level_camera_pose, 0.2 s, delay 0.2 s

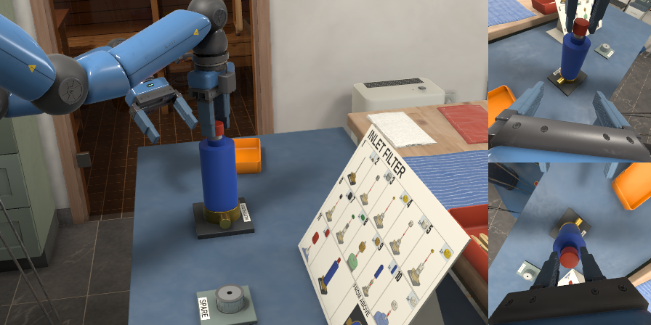R -82 477 1170, 0 100 0, 53 1 85, 41. L -183 523 1279, 54 62 -57, -73 0 -68, 94. Base. Camera 695, -2 43 90, 100 5 0
R479619543500600500553501585041 L454631570554562443427500432094 B500500500

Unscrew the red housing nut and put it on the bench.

R480619543500600500599500511041
